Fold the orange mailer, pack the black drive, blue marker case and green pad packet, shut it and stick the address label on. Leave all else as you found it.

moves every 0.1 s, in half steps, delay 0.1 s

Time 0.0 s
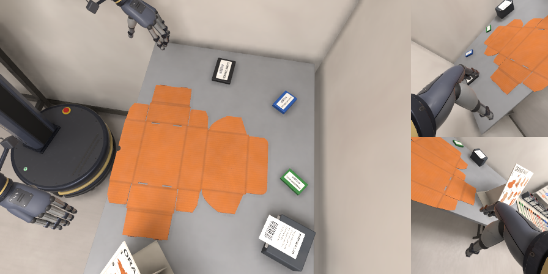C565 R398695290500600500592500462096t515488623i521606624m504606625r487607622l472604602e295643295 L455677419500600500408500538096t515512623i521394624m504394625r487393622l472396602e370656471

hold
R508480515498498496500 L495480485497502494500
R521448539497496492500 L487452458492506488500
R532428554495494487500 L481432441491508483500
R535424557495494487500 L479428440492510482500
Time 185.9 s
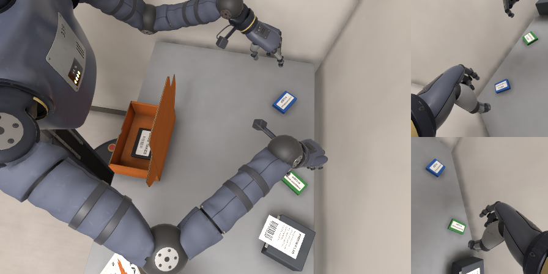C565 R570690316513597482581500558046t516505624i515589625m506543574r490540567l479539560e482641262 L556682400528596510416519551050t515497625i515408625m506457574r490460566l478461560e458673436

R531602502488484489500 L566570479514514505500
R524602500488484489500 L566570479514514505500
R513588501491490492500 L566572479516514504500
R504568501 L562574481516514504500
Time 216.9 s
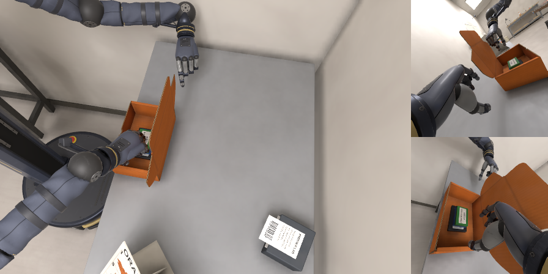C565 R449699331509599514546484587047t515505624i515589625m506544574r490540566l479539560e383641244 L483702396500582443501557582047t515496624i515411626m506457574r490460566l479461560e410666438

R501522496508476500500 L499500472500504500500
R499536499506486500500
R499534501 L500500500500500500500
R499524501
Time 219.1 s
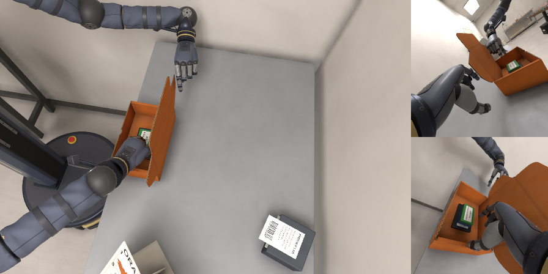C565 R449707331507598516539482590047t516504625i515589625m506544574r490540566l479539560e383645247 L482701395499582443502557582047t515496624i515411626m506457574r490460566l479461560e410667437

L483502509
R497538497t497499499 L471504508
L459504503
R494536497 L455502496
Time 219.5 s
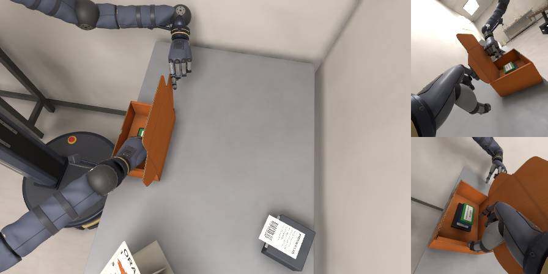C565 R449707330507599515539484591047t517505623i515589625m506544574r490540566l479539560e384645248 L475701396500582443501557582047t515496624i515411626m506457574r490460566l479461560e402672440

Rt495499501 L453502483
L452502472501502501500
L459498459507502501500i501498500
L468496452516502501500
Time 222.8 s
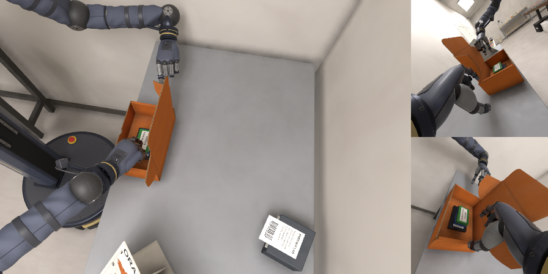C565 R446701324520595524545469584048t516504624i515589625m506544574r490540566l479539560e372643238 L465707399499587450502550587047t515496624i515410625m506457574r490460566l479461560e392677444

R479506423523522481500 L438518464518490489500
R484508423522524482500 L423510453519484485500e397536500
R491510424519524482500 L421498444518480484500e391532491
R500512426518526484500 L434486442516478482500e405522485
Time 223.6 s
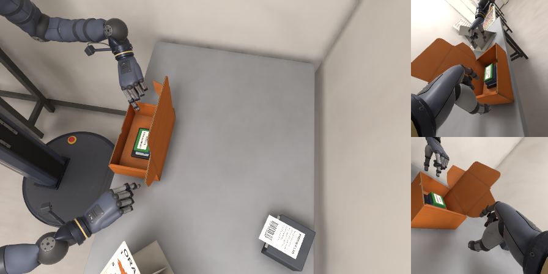C565 R449703294555575537556435550048t515504624i515589625m506544574r490540566l479539560e337664243 L445703378529593478483528595047t515496624i515410625m506457574r490460566l479461560e360687438

R546508483516518485500 L527466462509474487500
R551506501518512487500 L538474467510474490500e521510460
R550504516518508489500 L543486474510476493500e533504476
R539502531511504494500 L536504482511480494500e528500493
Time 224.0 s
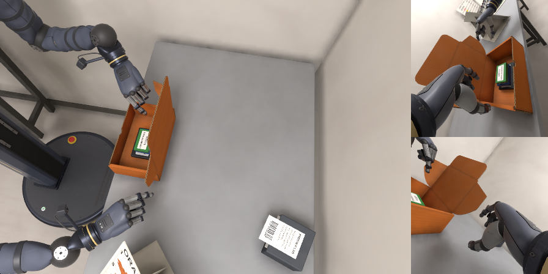C565 R459704293565564540554424535048t515504624i515589625m506544574r490540566l479539560e340676257 L453697371539592492467523592047t515496624i515410625m506457574r490460566l479461560e364689431

R527498539 L525520488510484495500e517498502
R511498526 L512534492506490497500
L501542496
L497538497
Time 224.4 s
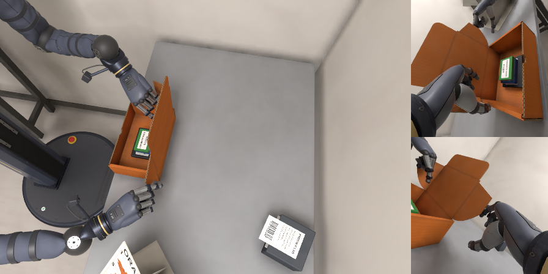C565 R463704299566563541554423534048t515504624i515589625m506544574r490540566l479539560e343677260 L457704370541591499460519590047t515496624i515410625m506457574r490460566l479461560e365688430

L500526500
L501518501
L499518501
hold
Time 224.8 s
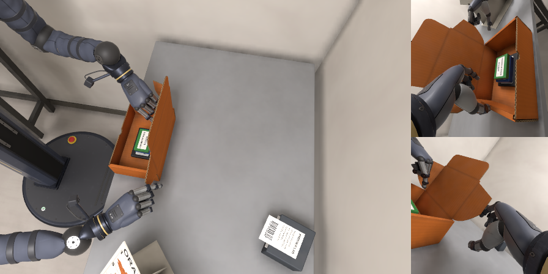C565 R462704299566563541553422534048t515504624i515589625m506544574r490540566l479539560e343677260 L456707370542591500460519590047t512496624i515410625m506457574r490460566l479461560e363688431

L501514501
hold
R504502501 Lt505500500
L503514503
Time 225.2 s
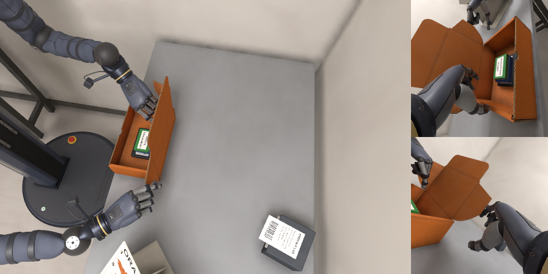C565 R462704299566563541554422534048t515504624i515589625m506544574r490540566l479539560e343678260 L456707370542591500460518590047t512496624i515410625m506457574r490460566l479461560e364689431

R497500503 L503518503
R492500503 L501524501t506499501
R490502505 L501530501
R490502505 L503534503t507499501
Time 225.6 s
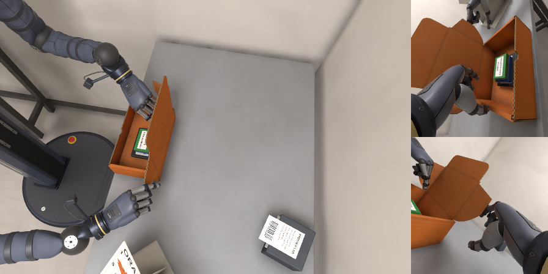C565 R460704299566563541553422534048t515504624i515589625m506544574r490540566l479539560e341678260 L456708369542591501460518590048t511496624i515410625m506457574r490460566l479461560e363689430

R481502509e477498495 L504536504t509499501
R471500514500498500500e470494488 Lt511499502
R465498517497486506500e480478468
R467496515493474510500e498462446 Lt513498502
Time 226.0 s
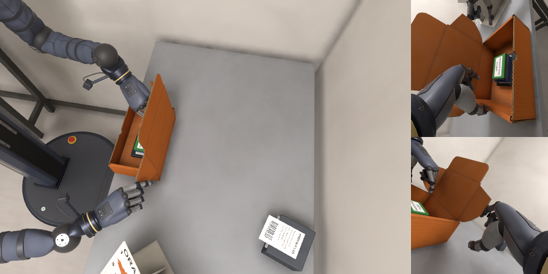C565 R452703302562565544553424538048t515504624i514590625m506544574r490540566l479539560e337675257 L456708370542591502459517590048t509496624i515410625m506457574r490460566l479461560e363689430

R471496520491468513500i501499500 Lt515498501
R476494529489468512500 Lt516497501
R483492533486470515500 Lt517497501
R493492534484472518500 Lt518496501
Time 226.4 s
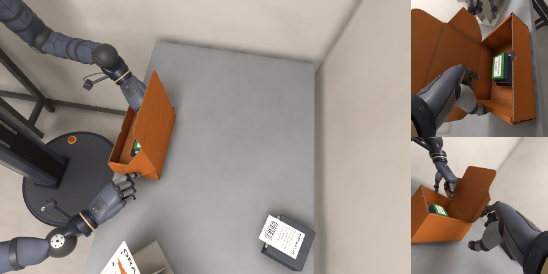C565 R446702307546573550549432554047t515504624i514589625m506544574r490540566l479539560e342666245 L456708370542591503459516590049t509498624i515410625m506457574r490460566l479461560e364689430

R503492535481474518500 Lt518495501
R509490538479474516500i502500501
R516490542481480515500i502501501 Lt517494501
R524492547479486514500e576456491
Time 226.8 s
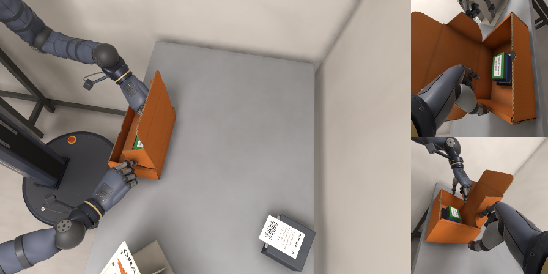C565 R446700314529585545546447571046t515504624i515587626m506544574r490540566l479539560e356655239 L456708370542591503459516590049t510497624i515410625m506457574r490460566l479461560e364689430

R530494544481494512500i501503500 Lt517493500
R531496531488498508500
R507502498501500501500i500504499
R482508464514502494500i500505499 Lt517494501
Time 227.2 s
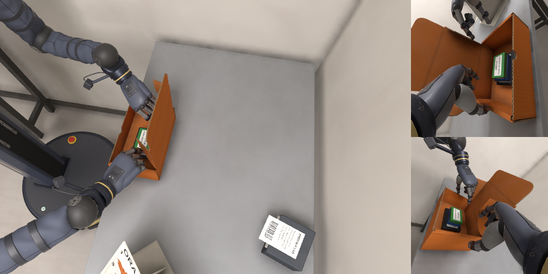C565 R449699320523589539546455577047t515504624i516587626m506544574r490540566l479539560e365651239 L456708370542591503459516590047t512495623i515410625m506457574r490460566l479461560e364689430

R477512451521508486500
R488514457522516485500i499503499 L503534500
R500514462521522486500 L504528501
R506514467519524485500 L504524501t515496501
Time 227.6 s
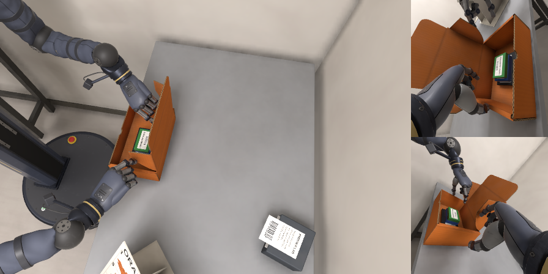C565 R445701310537579549548439563048t515504624i515591625m506544574r490540566l479539560e349659240 L456708370542591503459516590046t513494624i515410625m506457574r490460566l479461560e364689430

R512514470516526485500 L503518500
R514514470515526487500i500498501e458542537 L501514499t513497501
R512508478508516491500e475524524
R507504493503506497500
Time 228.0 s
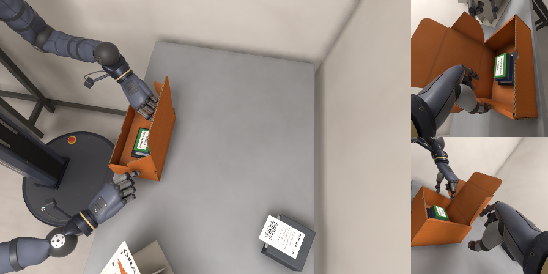C565 R448702304552570549550429549048t515504624i515590625m506544574r490540566l479539560e339668247 L457707370542591501460517590046t515495625i515410625m506457574r490460566l479461560e364688431

Lt511497501
hold
Lt510497500
hold
R503504500 Lt510498500
R506504500
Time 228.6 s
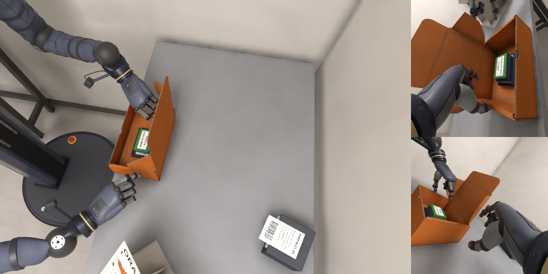C565 R448702305552570549551428548048t515504624i515589626m506544574r490540566l479539560e339668247 L457707370542591501460518590046t515495625i515410625m506457574r490460566l479461560e364688431

hold
hold
Lt509498500
hold
Re497506506
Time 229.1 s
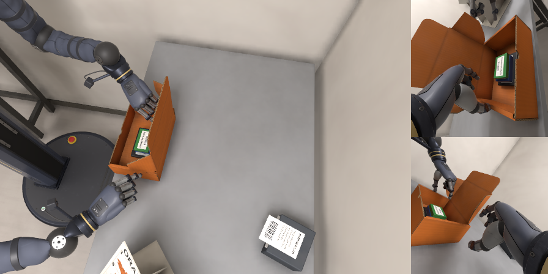C565 R448703305552570549551428548048t515504624i515589626m506544574r490540566l479539560e340668248 L457707370542591501460518590047t515495625i515410625m506457574r490460566l479461560e364688431

Re491518519
Re486530533 Lt509498500
Re486534542
Re488534546 Lt509499500
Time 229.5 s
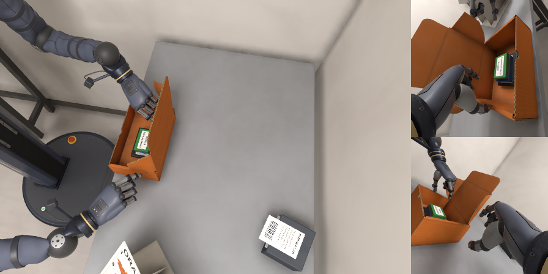C565 R448703305552570549551428548048t515504624i515589626m506544574r490540566l479539560e337674254 L457707370542591501460518590047t515495624i515410625m506457574r490460566l479461560e364688431

Re491534551 Lt508499500
Re492534555
Re496526543
hold
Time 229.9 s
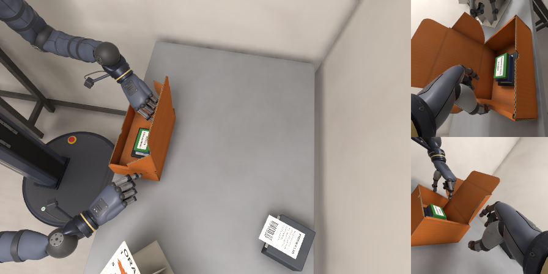C565 R448703305552570549551428548048t515504624i515589626m506544574r490540566l479539560e335680264 L457707370542591501460518590047t514495624i515410625m506457574r490460566l479461560e364688431

Lt508499501
hold
Lt507499501
R501500499t500503500i500498500
R499500483t500512500i500489500 Lt507498500
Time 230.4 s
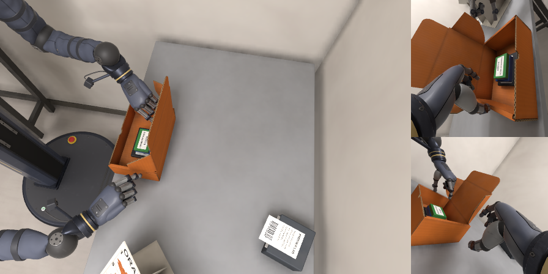C565 R448703304552570549551428548048t515504624i515589626m506544574r490540566l479539560e335680265 L457707370542591501460518590047t514496624i515410625m506457574r490460566l479461560e364689431

R497500468500500503500
R507490474500506508500t500511500i500489500
R521474495499512513500t500509500i500488500 Lt507498501
R530458512499516513500t500509500i500489500 Lt506497501
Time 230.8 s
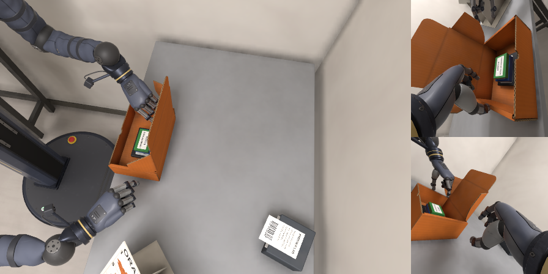C565 R449701300551572548555431547028t515517624i515577626m506544574r490540566l479539560e336678260 L457707370542591501460518590047t514496624i515410625m506457574r490460566l479461560e364689431

R533450520499520513500t500508500i500494500e522460444
R533444523499522513500t500502500i500495499e528462449
R529442524499520513500t501510498i501487497m500500498r500500498l500500498e528484482
R527440527500520511500t500501499i500497499m500499500r500500501l500499500e525518526
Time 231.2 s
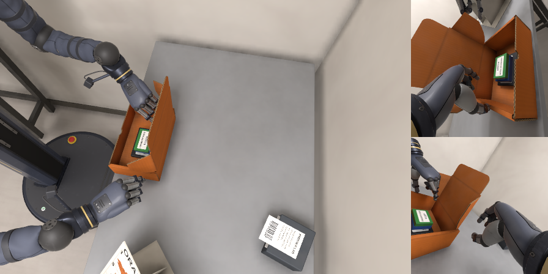C565 R455690304550577539567437539016t515525624i515567625m506544574r490540566l479539560e341672252 L456707370542591501460518590047t513495624i515410625m506457574r490460566l479461560e364688431

R527440527499522510500t500501500i499503500r500500501e529540560 Lt506497500
R529430530499526513500t500497501i499507501m500500501r500500501l500500501e544548582
R534416537499530516500t500499501
R531406543499534516500 Lt506497501
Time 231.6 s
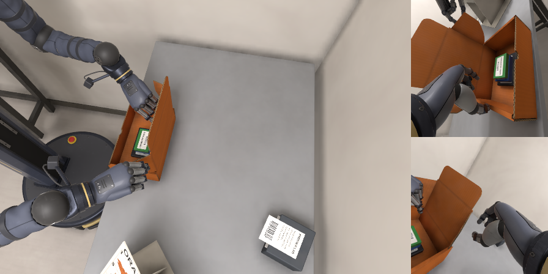C565 R461675310549582531578443526013t515526624i515566625m506543574r490540566l479539560e351681268 L456707370542591501460518590047t513495624i515410625m506457574r490460566l479461560e364688431

R527404547498536517500
R522408550498534517500e613482564
R519414556499534518500e620454529 L501514501
R516432553499532518500e612440511 Lt506496501
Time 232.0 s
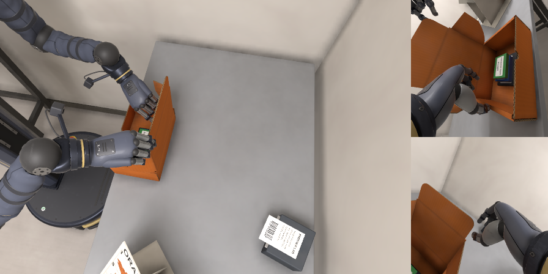C565 R465654320545588518589454505014t515526625i515567625m506544574r490540566l479539560e375677282 L456707370542591501460518590047t513495624i515410625m506457574r490460566l479461560e364688431

R513454550499528516500e595440512
R512480546499522513500e570450513
R513502539499518513500e548462509
R513524531499512510500e526476502
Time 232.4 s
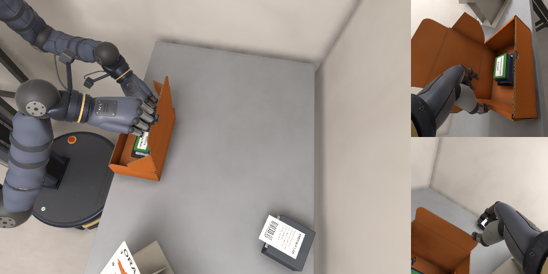C565 R467646331538592510592464487014t515526625i515567625m506544574r490540566l479539560e391666284 L456707370542591501460518590046t513495624i515410625m506457574r490460566l479461560e364688431

R512542522499508507500e510488490
R509554511e496494472
R506560503501502501500e486500465 Lt506498500
R501546499e484504477
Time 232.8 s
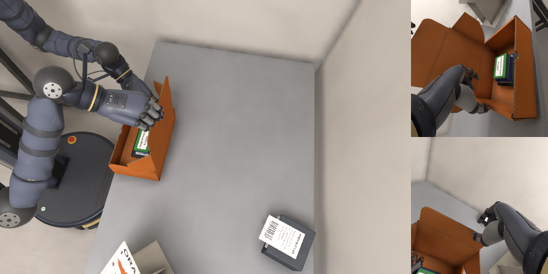C565 R468655335534594507593467482014t515526625i515567625m506544574r490540566l479539560e391665280 L456707370542591501460518590046t513494624i515410625m506457574r490460566l479461560e364689431

R500522500
hold
hold
Rt500503500
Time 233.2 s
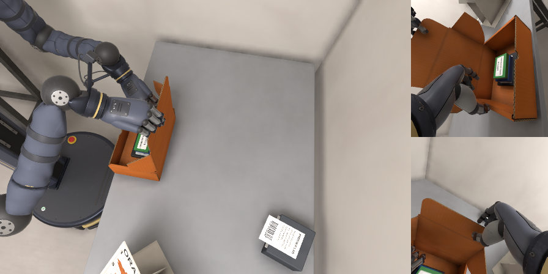C565 R468660335534594508593468482014t515526625i515567625m506544574r490540566l479539560e390665279 L456707370542591501460518590046t513495624i515410625m506457574r490460566l479461560e364688431

Rt500506500i500497501
Rt500506500
Rt500505500i500496500
Rt500505500i501493500
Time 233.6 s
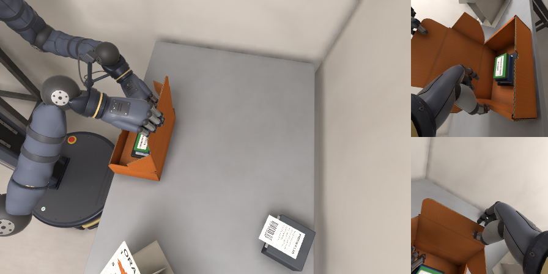C565 R468659335534594508593468482007t515532625i515565626m506544574r490540566l479539560e390665279 L456707370542591501460518590047t513495624i515410625m506457574r490460566l479461560e364688431

Rt500505500
Rt500505500i501494500 Lt506497501
Rt500505500i501493500
Rt499505500i500494500
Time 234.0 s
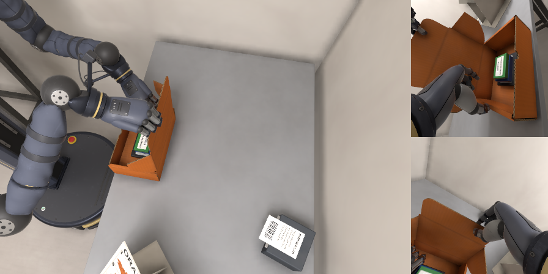C565 R468659335534594508593468482000t515537625i516558626m506544574r490540566l479539560e390665279 L456707370542591501460518590046t513495624i515410625m506457574r490460566l479461560e364688431

Rt499505499i500494499
Rt501506497i501493497m500500499r500500499l500500499
Rt502514494i503486494m500500497r500500497l500500497
Rt503521491i504481491l501500497
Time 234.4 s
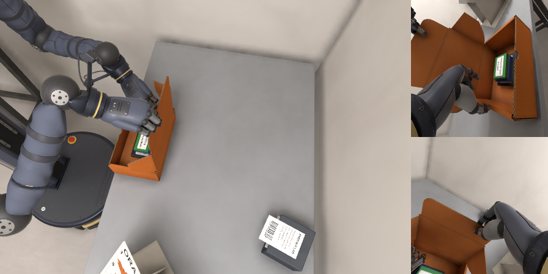C565 R468660335534594508593468482000t515539625i516554626m506544574r490540566l478539559e390665279 L456707370542591501460518590046t513495624i515410625m506457574r490460566l479461560e364688431

Rt502520492m500500497r500500497
Rm500500497r500500497l501501498
Rm500500497l501501498
Rm500500497r500500497l500500498
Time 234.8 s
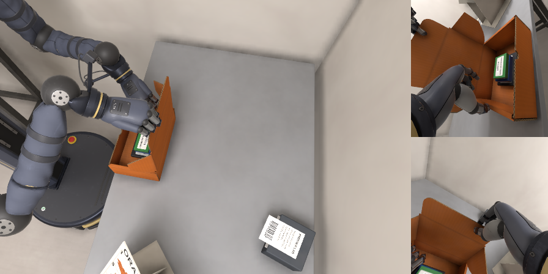C565 R468660335534594508593468482000t515540624i516553625m506544570r490540562l479540556e390665279 L456707370542591501460518590046t513495624i515410625m506457574r490460566l479461560e364688431

Rm500500497r500500497l500500498
hold
Rm500500497r500501497l500501498
hold
R496502502498500490500
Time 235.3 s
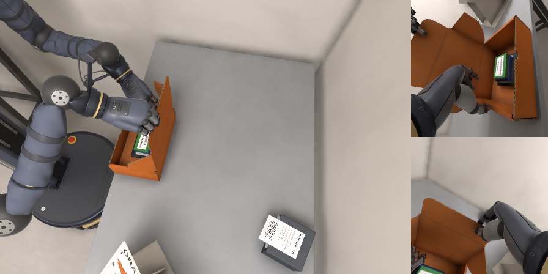C565 R468660335534594508593468482000t515540624i516553625m506544565r490541558l479540553e390665279 L456707370542591501460518590046t513495624i515410625m506457574r490460566l479461560e364688431

R483504503493500475500m500501498r499501499l500501499
R473508505493500466500
R470512505493500463500
R473516505492500465500r500502499l500500499
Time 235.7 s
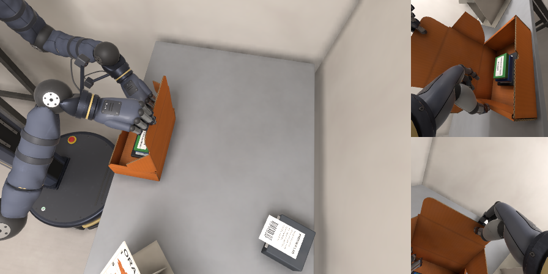C565 R464660336551586504585450483000t515541624i516553625m506545563r490542557l478542552e381671275 L456707370542591501460518590046t513495624i515410625m506457574r490460566l479461560e364688431

R476520505492500465500e451524479
R477526504492500465500e450522481
R480532504492500465500e448522485
R483542503493500466500t502516493e447520489
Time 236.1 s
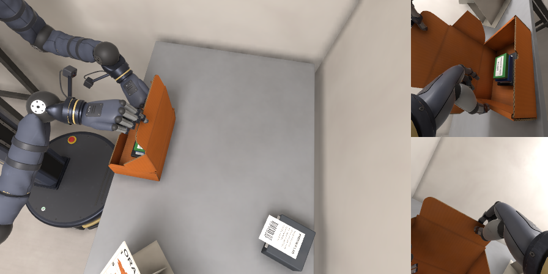C565 R459661337573568500568428487000t515542623i516555626m506545563r490543556l478542551e371675272 L456707370542591501460518590046t513494624i515410625m506457574r490460566l479461560e364689431

R485552502493500466500e449518491
R487560502492502468500t501513495i504478491e456516495 Lt506498500
R493562502490502466500
R497560500490500466500 Lt506499500
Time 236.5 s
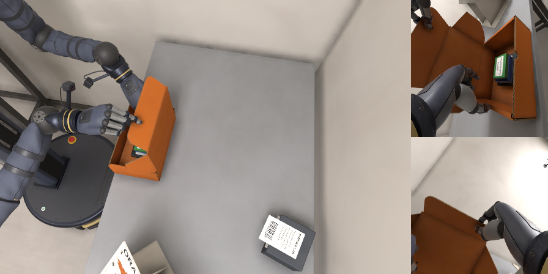C565 R454668338589546497546412490000t515544623i516556626m506545563r490543556l478542551e362679270 L456707370542591500460518590046t513494624i515410625m506457574r490460566l479461560e364688431

R501558499492500468500
R504552498493500466500
R507548498493500466500t501516494
R513544498492500468500
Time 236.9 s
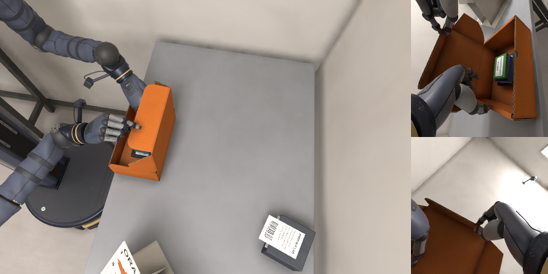C565 R454676338598521495520402496000t515542624i517555626m506545563r490543556l478542551e361680273 L456707370542591500460518590046t513494624i515410625m506457574r490460566l479461560e364688431

R515542498492500468500
R518540495492500465500 Lt506498501
R521538495492502468500
R513524498497502489500
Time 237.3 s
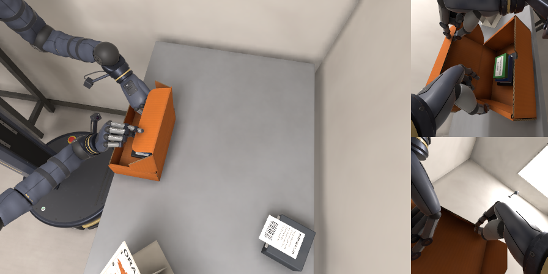C565 R456682337600493495493400501000t515543624i516556626m506545563r490543556l478542551e368680280 L456708370542591501460518590046t512494624i515410625m506457574r490460566l479461560e364688431

R500504500503500517500t502514494i504477490
R490486502507500534500 Lt506499501
R487478502506502538500
R492476500506500538500t503516493
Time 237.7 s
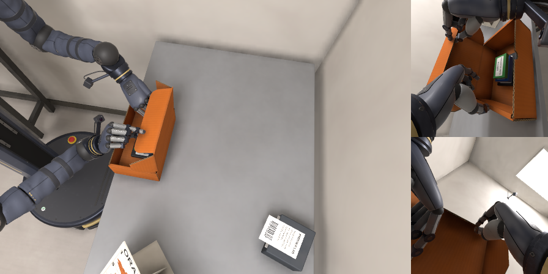C565 R455681338600503495503400499000t514542624i516555626m506545563r490543556l478542551e363681275 L456707370542591500460519590046t512495624i515410625m506457574r490460566l479461560e363688431

R499476499507500537500
R501474499507500537500
R503470500507502537500e490498490
R507466498507502537500
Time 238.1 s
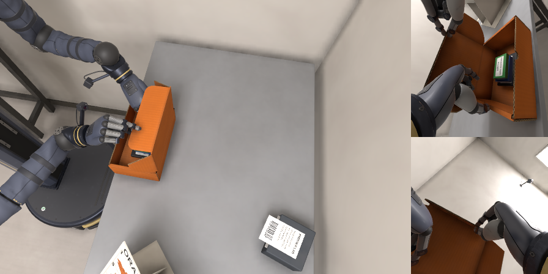C565 R453675338595529496529405494000t515541624i516554625m506545563r490543556l478542551e359680272 L456707370542591500460518590046t512495624i515410625m506457574r490460566l479461560e364688431

R511464497507500534500t503518492
R508474500505498524500
hold
hold
